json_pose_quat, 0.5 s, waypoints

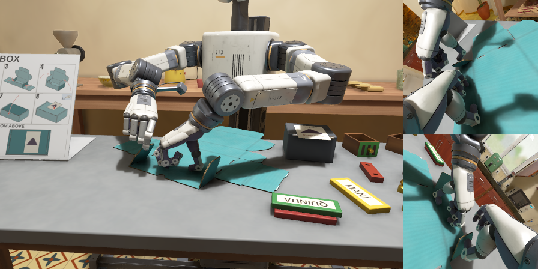R 680 24 47, 26 3 -96, 72 66 22, 29, tips 16 16 107, 16 77 107, 6 44 75, -10 40 66, -21 39 59. L 651 103 -1, 1 1 -100, -28 96 0, 29, tips 16 -17 107, 16 -79 107, 6 -43 75, -10 -40 67, -22 -39 60. Base. Camera 1151 445 287, -83 -46 -31, -49 87 1
{"right": {"position": [0.680, 0.024, 0.047], "rotation": [0.114, 0.406, 0.904, 0.069], "gripper": 0.029, "thumb": [0.016, 0.016, 0.107], "index": [0.016, 0.077, 0.107], "middle": [0.006, 0.044, 0.075], "ring": [-0.010, 0.040, 0.066], "little": [-0.021, 0.039, 0.059]}, "left": {"position": [0.651, 0.103, -0.001], "rotation": [0.003, -0.141, 0.990, 0.003], "gripper": 0.029, "thumb": [0.016, -0.017, 0.107], "index": [0.016, -0.079, 0.107], "middle": [0.006, -0.043, 0.075], "ring": [-0.010, -0.040, 0.067], "little": [-0.022, -0.039, 0.060]}, "base": [0.000, 0.000, 0.000]}

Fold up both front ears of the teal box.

{"right": {"position": [0.633, -0.028, 0.077], "rotation": [0.062, 0.264, 0.958, 0.093], "gripper": 0.030, "thumb": [0.017, 0.016, 0.107], "index": [0.016, 0.078, 0.107], "ring": [-0.010, 0.040, 0.067]}, "left": {"position": [0.606, 0.119, 0.017], "rotation": [0.001, -0.099, 0.995, 0.009], "gripper": 0.031, "thumb": [0.016, -0.016, 0.107], "index": [0.016, -0.079, 0.109], "ring": [-0.010, -0.041, 0.066], "little": [-0.021, -0.039, 0.059]}}
